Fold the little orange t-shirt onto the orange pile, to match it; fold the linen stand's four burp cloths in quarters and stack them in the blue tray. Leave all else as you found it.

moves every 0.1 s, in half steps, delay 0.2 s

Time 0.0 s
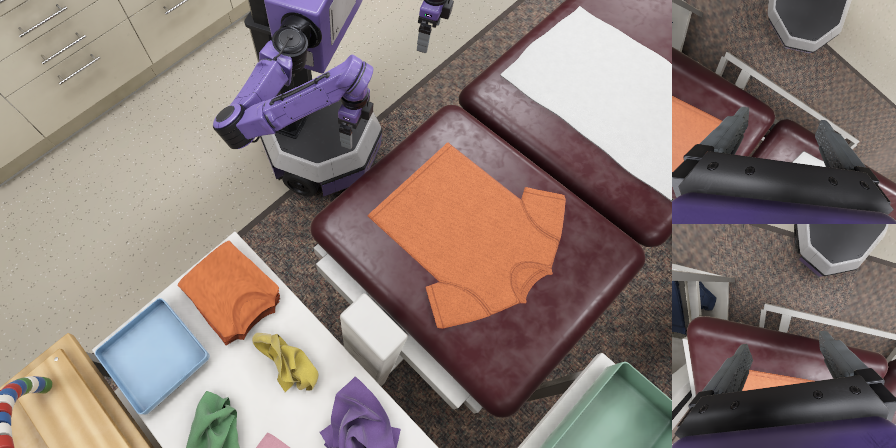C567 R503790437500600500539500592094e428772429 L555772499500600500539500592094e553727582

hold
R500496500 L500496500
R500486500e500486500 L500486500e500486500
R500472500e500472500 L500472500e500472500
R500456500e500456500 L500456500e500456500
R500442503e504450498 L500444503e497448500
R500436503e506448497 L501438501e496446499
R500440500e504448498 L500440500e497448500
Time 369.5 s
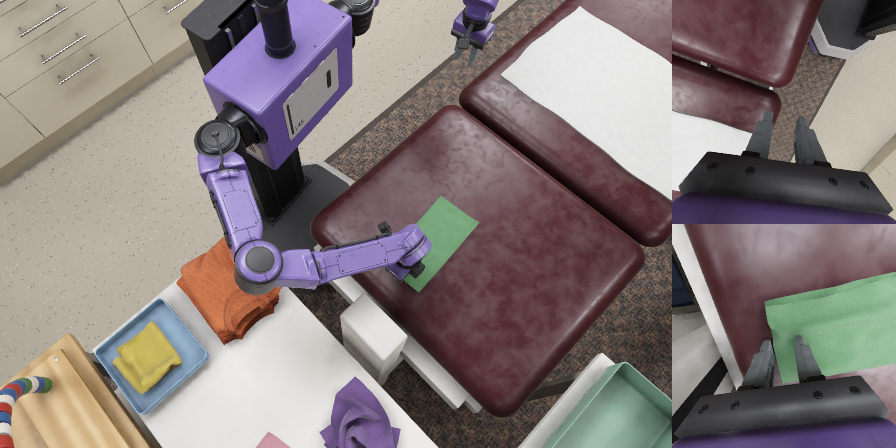C567 R534820347502600503569497572031e455743325 L580780486500600500420500560032e536734557

R506502506500500500493
R506502506
R506502506500500500494
R504502507
R503502506500500500494
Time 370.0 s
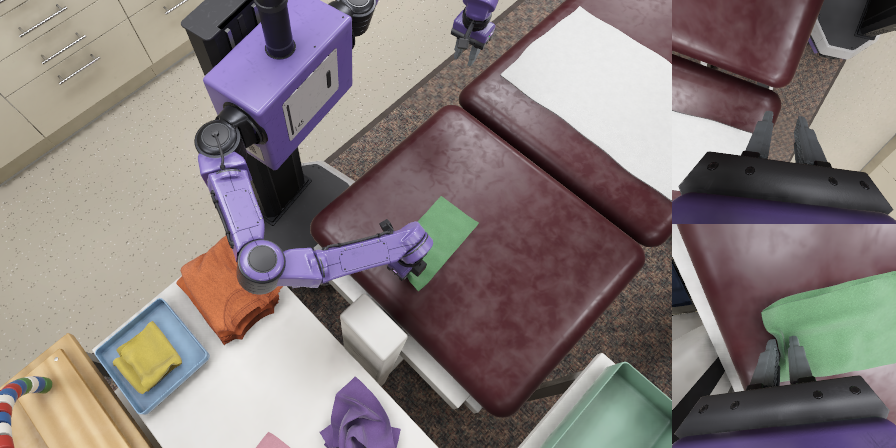C567 R536820348502600503569497572012e456743326 L579780486500600500420500560032e536734557

R504502504500500500494
R503502503
hold
hold
hold
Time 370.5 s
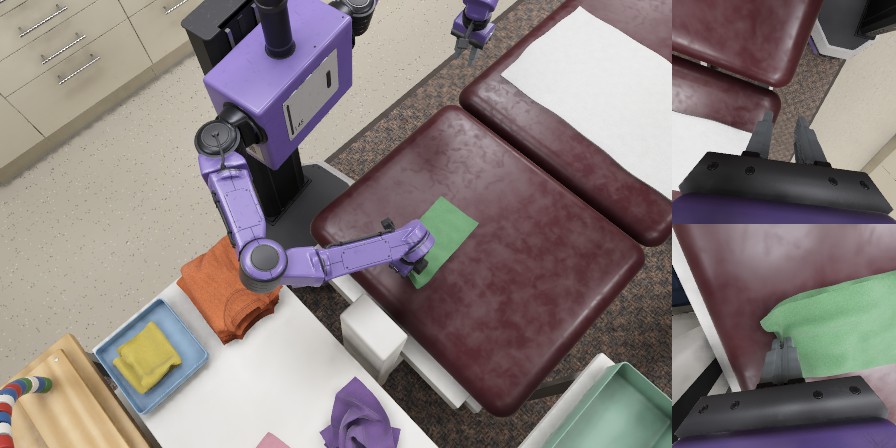C567 R536820349502600502569497572003e457743326 L579780486500600500420500560032e536734557

R504486504499500501500
R509468508497500503500
R512452511496500504500
R512450511
R507464507497500503500
hold
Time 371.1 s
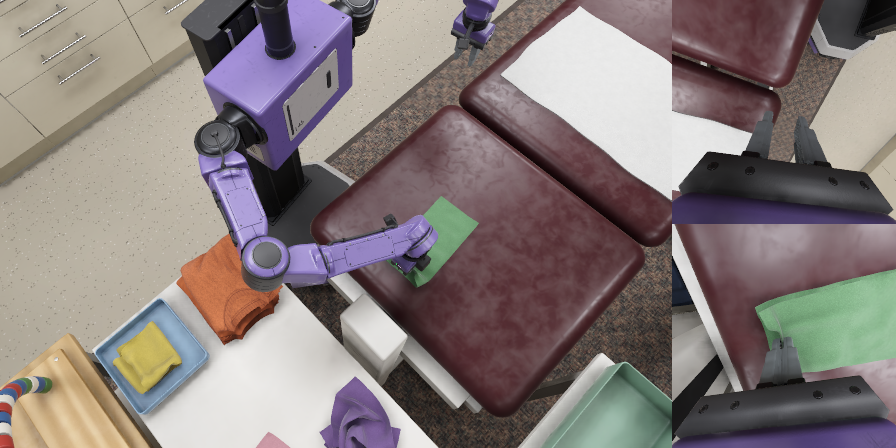C567 R538814350501600501569499572003e459739327 L580780486500600500420500560032e536734557

R500496500
hold
hold
R497514500e499514499
R492528500e493520496
R486542497e490526496
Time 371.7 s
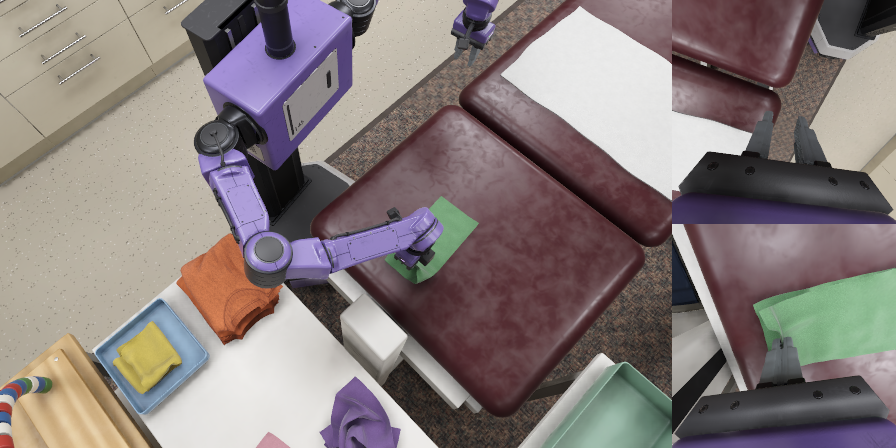C567 R539811351500600500569500572003e460738327 L579780486500600500420500560032e536734557

R484542496500500500510
R487530493
R489516492500500500513
R490506490
R490502490500500500510
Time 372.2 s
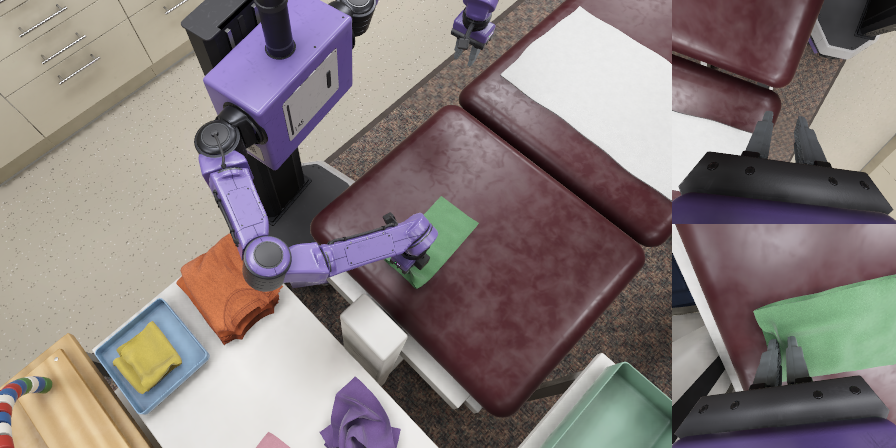C567 R536818350500600500569500572026e458742326 L579780486500600500420500560032e536734557

R488498489
R488494489500500500491
R496480493
R504470498
R508472500
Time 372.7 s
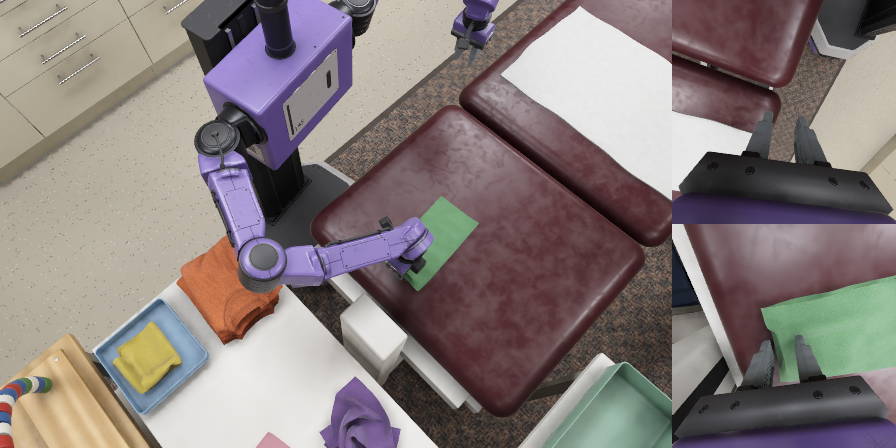C567 R534818348500600500569500572028e456741325 L579780486500600500420500560032e536734557

hold
hold
R500498500
hold
hold
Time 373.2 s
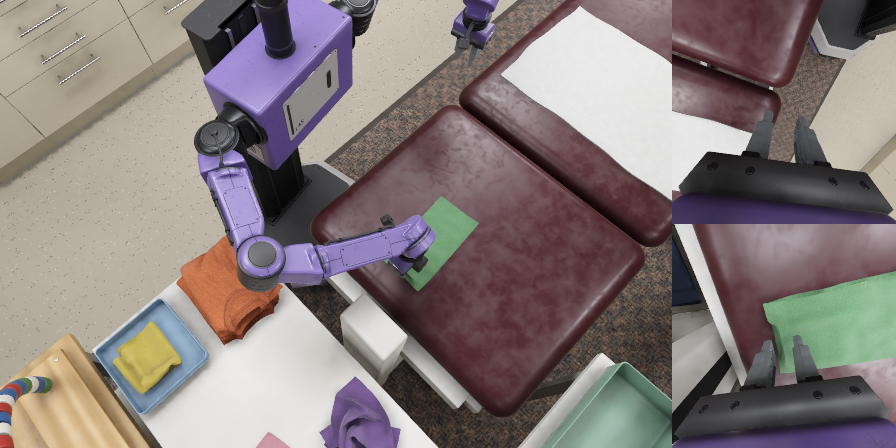C567 R535814348500600500569500572028e456739326 L579780486500600500420500560032e536734557

R512510511500500500497
R525520521e529514511
R525530521e529520514
R514530511e517524508
R503522503e506514503
R499512501500500500496
